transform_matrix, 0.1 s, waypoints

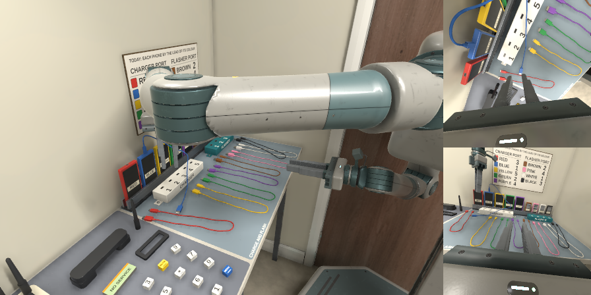R 372 133 113, 96 27 -10, 28 -96 1, 26. L 608 471 165, -6 5 -100, -56 -83 -1, 27. Base. Camera 7 814 569, 64 -61 -46, -69 -72 -1
right matrix: 0.090 0.277 0.957 0.372 0.034 -0.961 0.274 0.133 0.995 0.008 -0.096 0.113; gripper: 0.026
left matrix: 0.824 -0.563 -0.062 0.608 -0.560 -0.827 0.051 0.471 -0.080 -0.007 -0.997 0.165; gripper: 0.027
base: 0.000 0.000 0.000

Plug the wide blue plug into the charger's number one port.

right matrix: 0.091 0.277 0.957 0.372 0.034 -0.961 0.275 0.133 0.995 0.008 -0.097 0.113
left matrix: 0.535 -0.810 -0.237 0.580 -0.740 -0.586 0.330 0.468 -0.406 -0.001 -0.914 0.096
base: 0.000 -0.001 -0.001
